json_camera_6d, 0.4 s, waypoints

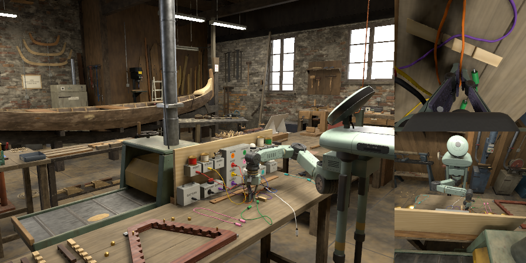R 325 394 1778, 2 99 16, 91 5 -42, 2. Base. Camera 698, -2 -99 -16
{"arm": {"position": [0.325, 0.394, 1.778], "rotation": [0.421, -0.156, 0.894, 0.907, 0.047, -0.419], "gripper": 0.002}, "base": [0.000, 0.000, 0.000]}

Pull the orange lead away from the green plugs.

{"arm": {"position": [0.364, 0.243, 1.741], "rotation": [0.298, -0.277, 0.913, 0.954, 0.082, -0.287], "gripper": 0.000}, "base": [0.000, 0.000, 0.000]}
